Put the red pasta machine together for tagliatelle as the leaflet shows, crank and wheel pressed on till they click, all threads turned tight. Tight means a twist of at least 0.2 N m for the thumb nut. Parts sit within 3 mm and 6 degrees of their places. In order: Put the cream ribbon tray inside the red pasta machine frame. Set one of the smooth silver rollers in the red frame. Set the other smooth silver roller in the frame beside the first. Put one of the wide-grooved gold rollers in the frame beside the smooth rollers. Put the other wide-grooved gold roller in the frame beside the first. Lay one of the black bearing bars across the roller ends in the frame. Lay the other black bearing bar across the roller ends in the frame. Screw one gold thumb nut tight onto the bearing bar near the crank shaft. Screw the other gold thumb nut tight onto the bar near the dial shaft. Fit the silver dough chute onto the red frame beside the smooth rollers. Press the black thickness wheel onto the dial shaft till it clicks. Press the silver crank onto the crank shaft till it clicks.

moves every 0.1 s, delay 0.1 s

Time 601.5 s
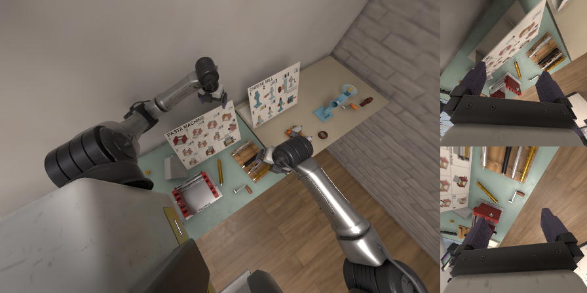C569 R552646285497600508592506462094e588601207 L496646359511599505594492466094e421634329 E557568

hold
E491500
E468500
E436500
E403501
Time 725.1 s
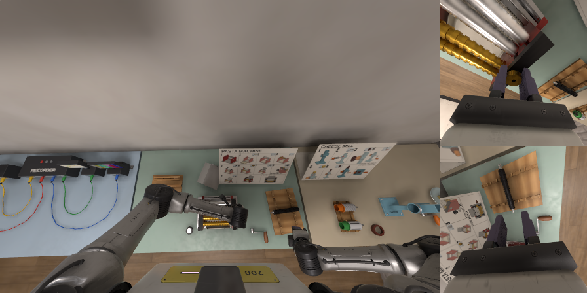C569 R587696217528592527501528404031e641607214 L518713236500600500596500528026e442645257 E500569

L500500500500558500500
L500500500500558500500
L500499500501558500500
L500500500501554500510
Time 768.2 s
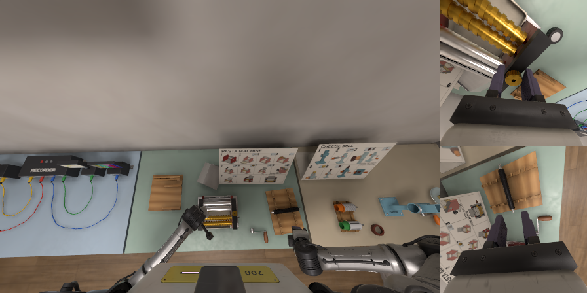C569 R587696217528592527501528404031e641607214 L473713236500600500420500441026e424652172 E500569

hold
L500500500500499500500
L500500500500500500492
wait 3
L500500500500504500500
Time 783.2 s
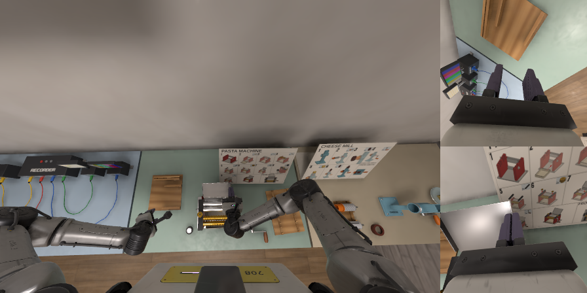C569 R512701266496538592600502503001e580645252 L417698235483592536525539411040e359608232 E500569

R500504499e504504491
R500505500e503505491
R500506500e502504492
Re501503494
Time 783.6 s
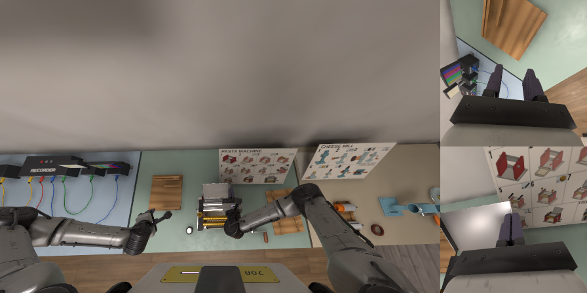C569 R513700266497538592600502503002e582645249 L417695237483592536524539411040e360606234 E500569

hold
hold
hold
R501500498
R501496498e505501495
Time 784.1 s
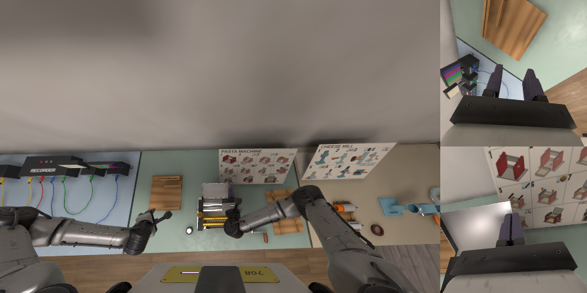C569 R513700267497538592600502503001e583645249 L417696237483592536524539411040e360606234 E500569

R500495502e506501494
R499497506e504501495
R499501505
R500504501
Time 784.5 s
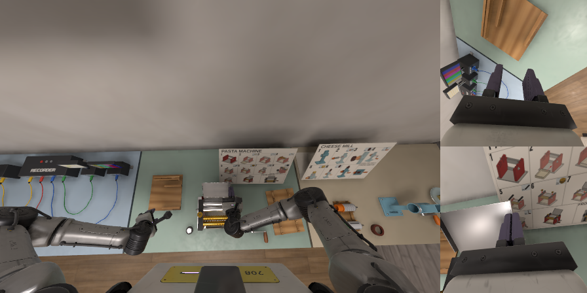C569 R513699268497538592600502503001e585645247 L417695236483592536524539411040e360606234 E500569

R500505499
R500506499
hold
hold
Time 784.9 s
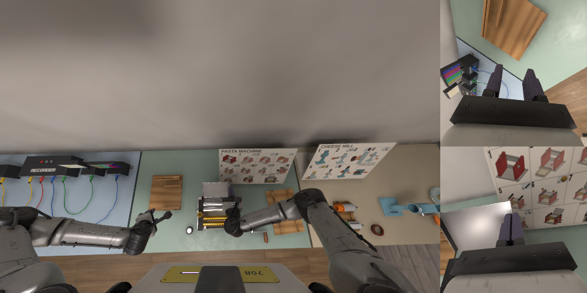C569 R513701268497538592600502503001e584646246 L417696236483592536524539411040e360606234 E500569

hold
R500505501
R500510501
R500511500
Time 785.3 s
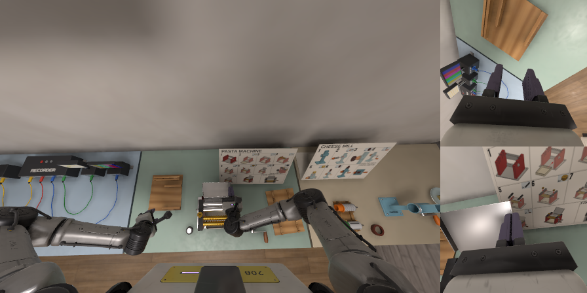C569 R513703268497538592600502503001e583647246 L417696236483592536524539411040e360606234 E500569

R500510500
R500506500
hold
hold
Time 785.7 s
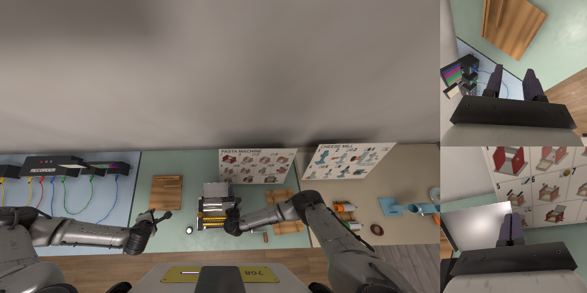C569 R513705268497538592600502503001e583647245 L417696237483592536524539411040e360606234 E500569

R500501498503500501500
R500497497505500501500
R500495498
R500498500
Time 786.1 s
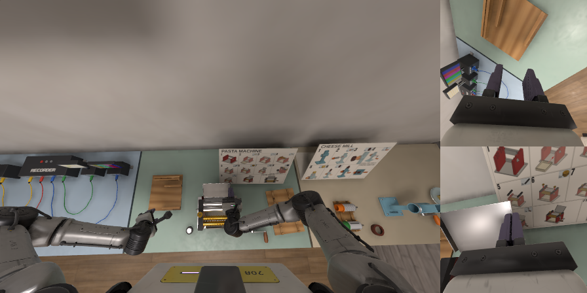C569 R513704267497534594600502503001e582648244 L417695236483592536524539411040e360606234 E500569

R500503500
R500505500
R500505500501500500500
R500504500
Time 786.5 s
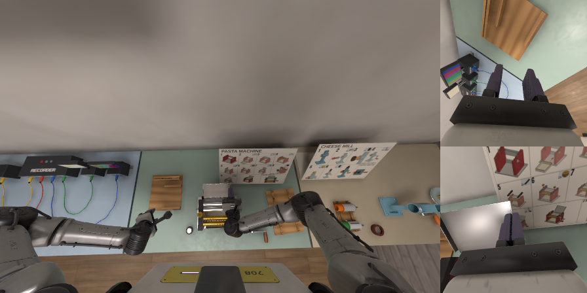C569 R513705267497534594600502503001e582648243 L417695236483592536524539411040e360606234 E500569

hold
hold
R500502501500500500515
hold
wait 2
